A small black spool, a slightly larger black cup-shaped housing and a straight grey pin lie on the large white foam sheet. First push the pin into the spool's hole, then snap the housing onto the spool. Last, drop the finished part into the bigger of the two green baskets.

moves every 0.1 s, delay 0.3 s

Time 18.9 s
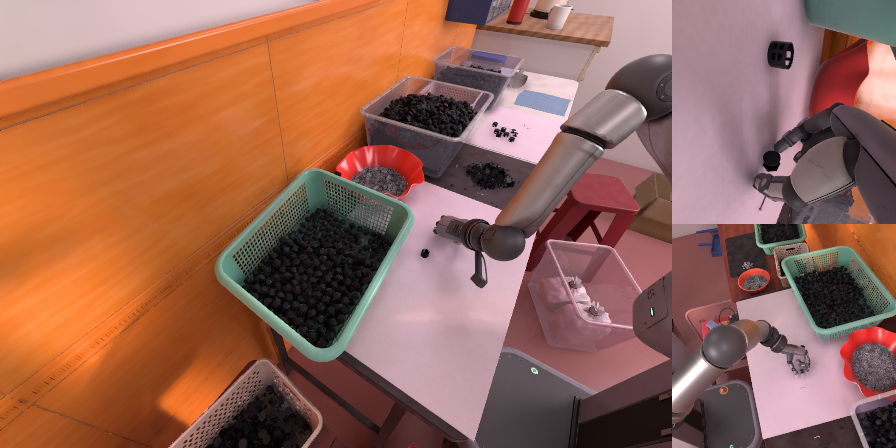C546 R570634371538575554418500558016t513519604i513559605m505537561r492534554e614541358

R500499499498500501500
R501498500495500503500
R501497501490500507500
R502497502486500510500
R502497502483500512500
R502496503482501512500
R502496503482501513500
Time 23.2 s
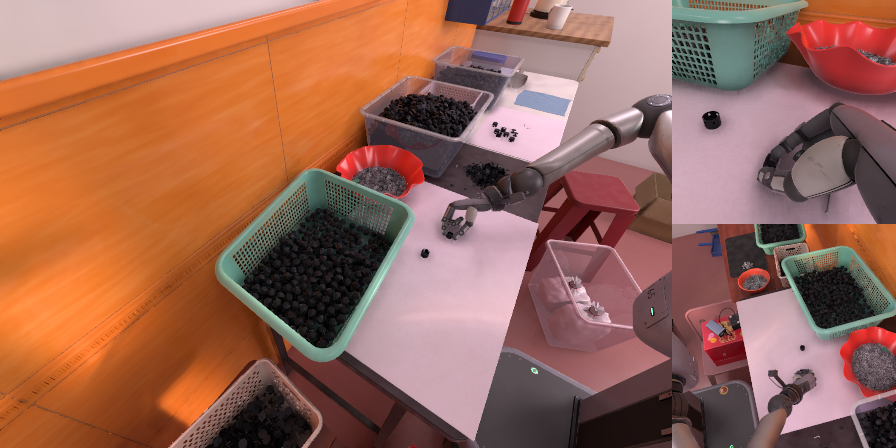C546 R571634373458570443419500559005t513526604i513550605m505537562r492534555e674573402

hold
R500497499501500499500t500502499i500498500m500500499
R500495499502500498500
R499493499506500496500
R499492498510500493500e489479496
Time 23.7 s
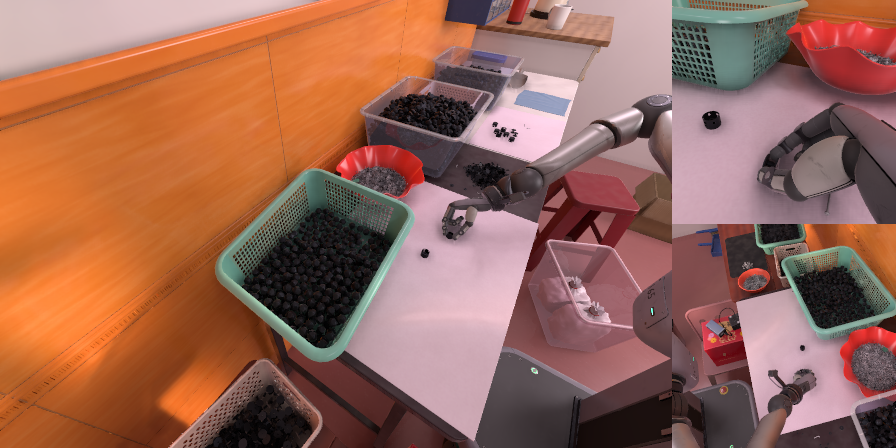C546 R571634373458571443419500559004t513526605i514549605m505537560r492534553e674573402

R498494498514500490500e482472494
R498496497517500488500
R498498497519500487500
R498498496520500487500
R498498496519500487500
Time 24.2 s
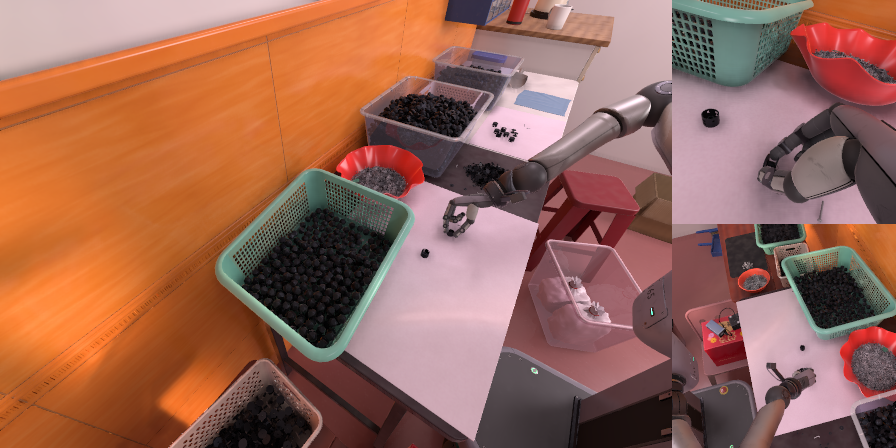C546 R571631373466581453419500559004t513526604i513549605m505537559r492534553e671565401

R498498496519499487500
R498498496519499487500
R498499496519500487500e465473475
R498499496519500487500e465477474
R498499496519500486500e465481472
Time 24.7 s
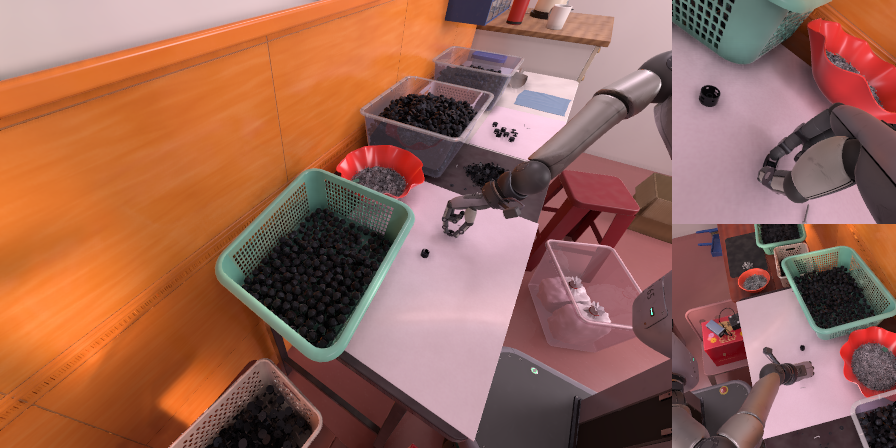C546 R571631372485597479419500558004t513526604i513549605m505537559r492534553e656549394

R497499496519500486500e465483470
R497500496519500487500
R497500496519499487500
R498501496519499487500
R498501496519500487500
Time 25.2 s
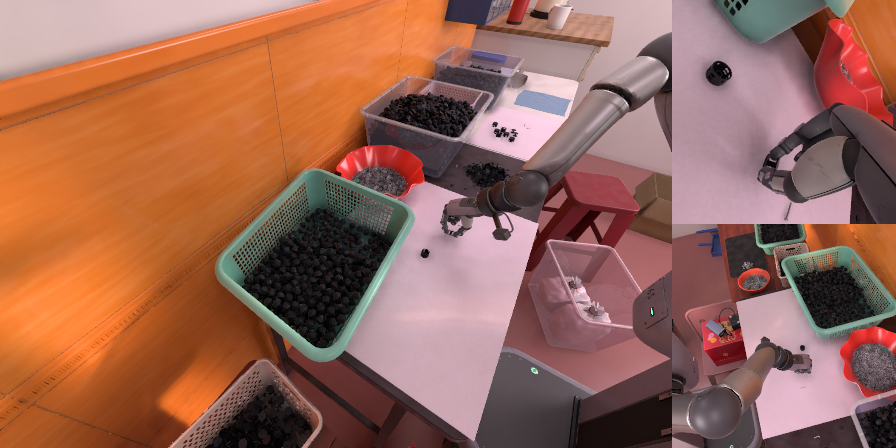C546 R571631372506599508419500558004t513526604i513549605m505537559r492534553e640539382

R498501496519500487500
R498502496519500487500
R498503497519499487500
R499505497519500487500
R499507497517500488500
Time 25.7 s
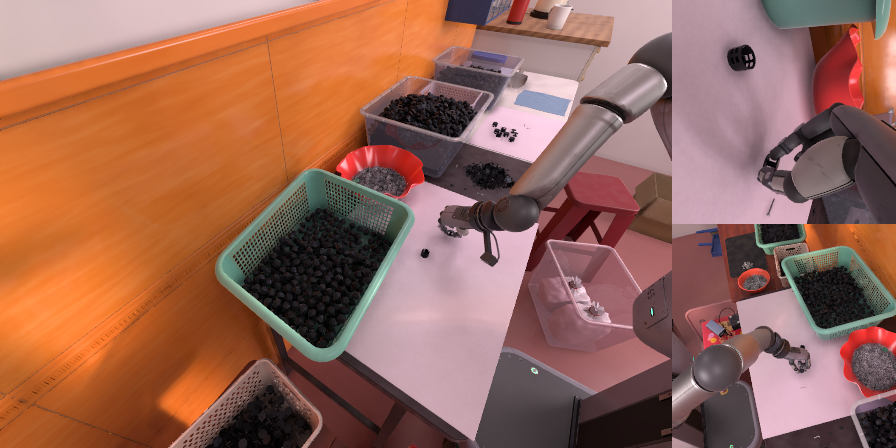C546 R570632372526589537418500558004t513526604i513549605m505537559r492534553e625536368

R499507497514500491500
R499505498510500494500
hold
hold
hold
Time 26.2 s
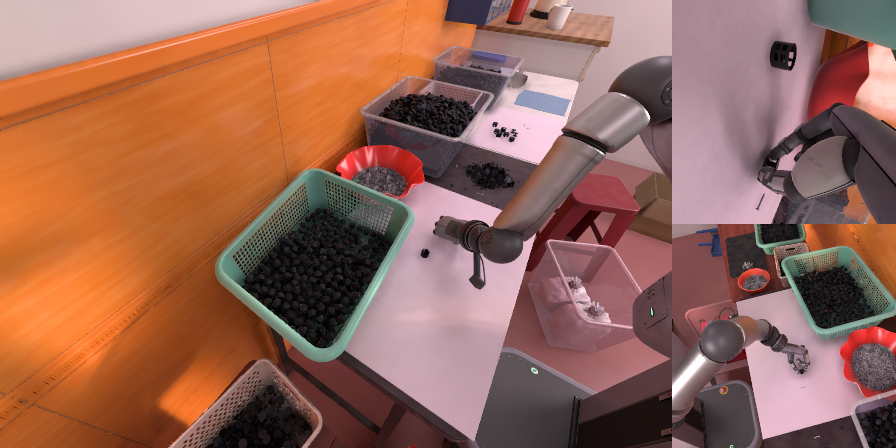C546 R570634371541571558418500558004t513526604i513549605m505537559r492534553e613541355

hold
hold
hold
hold
hold
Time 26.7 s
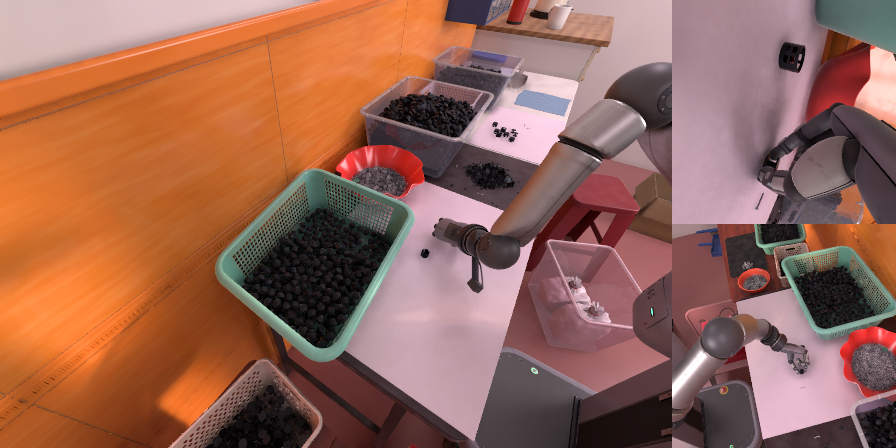C546 R570634371542568560418500558004t513526604i513549605m505537559r492534553e611542353

Rt500501500
Rt500501500i500499500
Rt500498500i500502500
Rt500497500i500503500
Rt500496500i499505500
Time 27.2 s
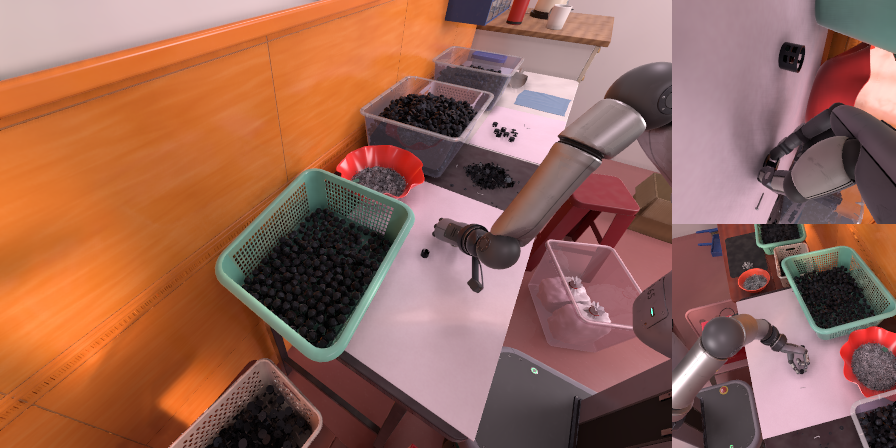C546 R570634371542569560418500558004t513526604i513549605m505537559r492534553e611542353

Rt500492500i499512500m500500501r500500501
Rt500495500i499511500m500500502
Ri500507500r500500502
Rm500500502
hold
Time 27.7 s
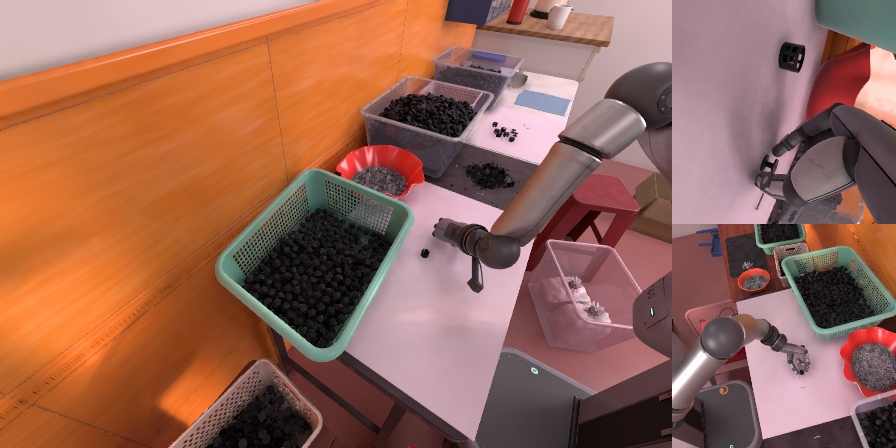C546 R570634371542569560418500558014t512520604i513556606m506537560r492534553e611542353

Rr500500501
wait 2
R500498500498500501500
R501496500496500502500
R501491500493500505500
R501488501490500507500
R501485501487500509500
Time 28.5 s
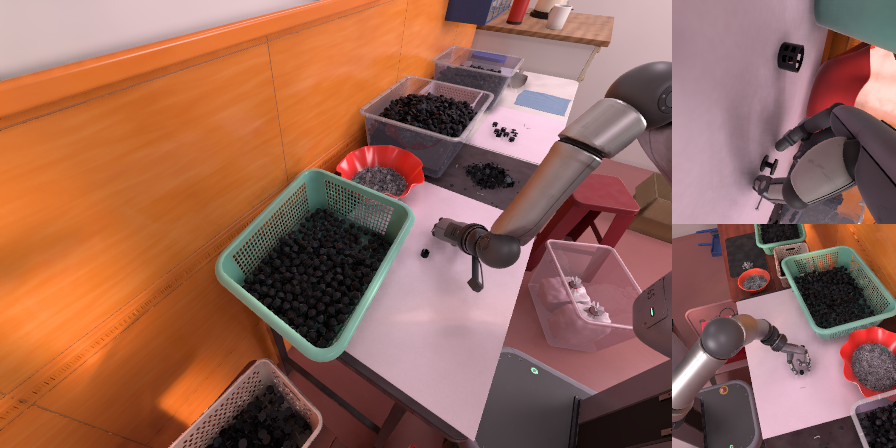C546 R570634371541570559418500558018t512518604i513561605m506537562r492534555e611542353

R502485502486500509500
R502485501486500509500
R501486501487500509500
R501488501490500507500
R501492500493500505500
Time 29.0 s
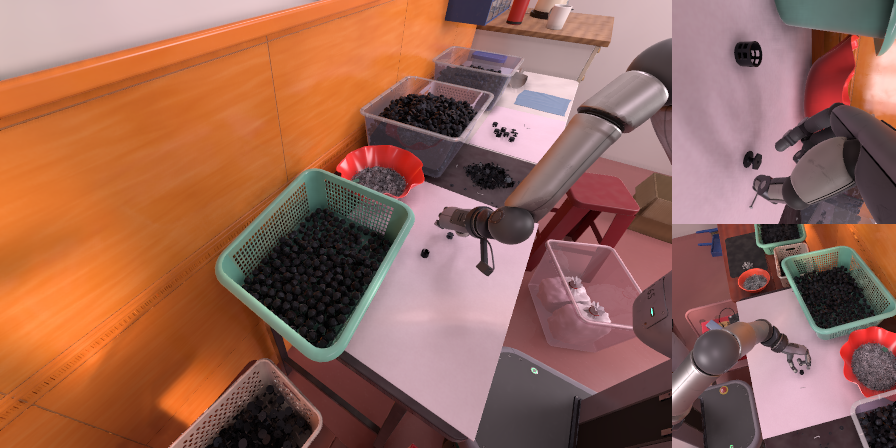C546 R570629371532583545418500558018t512518604i513561605m506537562r492534555e620536361

hold
R500498499
hold
R500499500500500500500
hold
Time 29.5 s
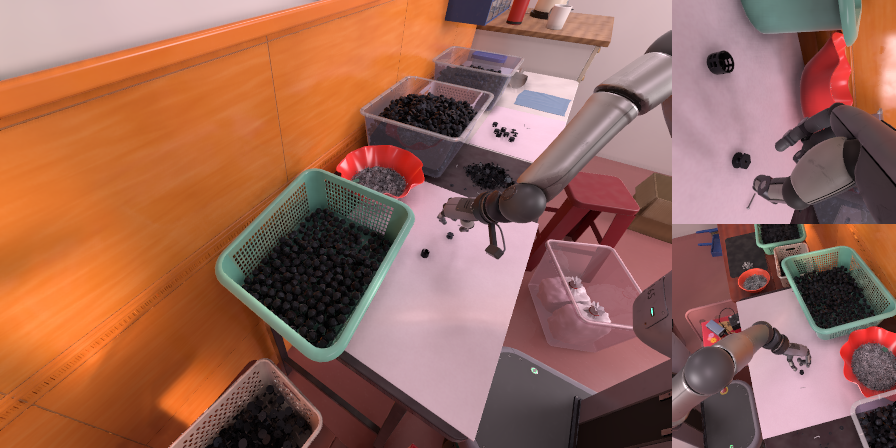C546 R571625371524591535418500558018t512518604i513561605m506537562r492534555e629533367

hold
Rt500497501i499504501
Rt500488502i499513501
Rt500479501i500522500
Rt501476498i501523497
Rt501482497i501516497
hold
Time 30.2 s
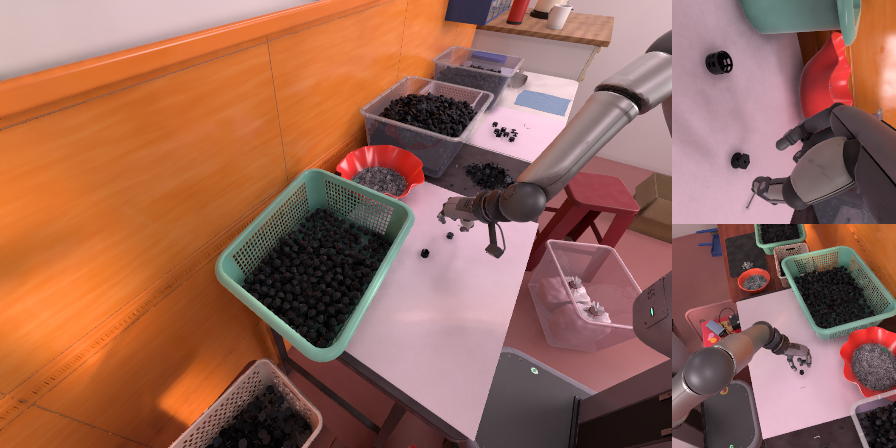C546 R571625372524591535418500558024t512515605i512565606m506537562r492534555e629533368

Rt500495499
hold
hold
hold
R501500500500502502500t500504501i500496501
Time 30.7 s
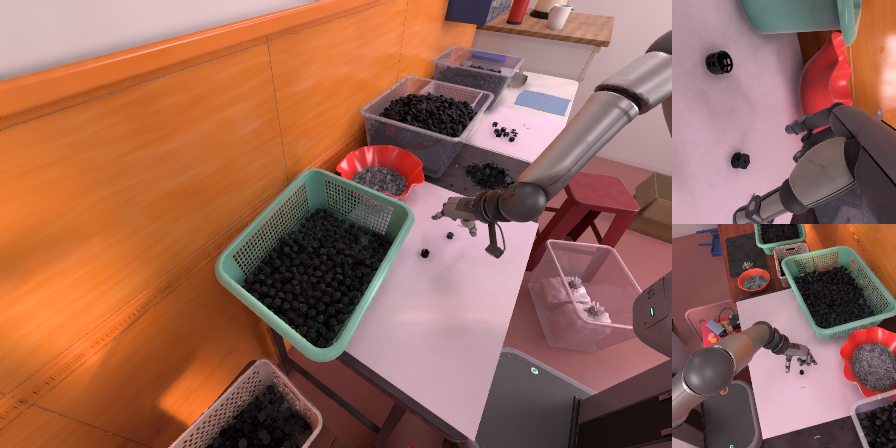C546 R571625372524591535418500558060t513490603i513588604m506537562r492534555e629533368

R502500501500505503500t500509500i500490497
R503500502499510506500t500512496i500488493
R504500503499515509500t500514489i500490489
R506501504499518511500t500512487i500491488
R507501504499519511500t500511490i500490492
R507501504499520512500t501511495i501490496
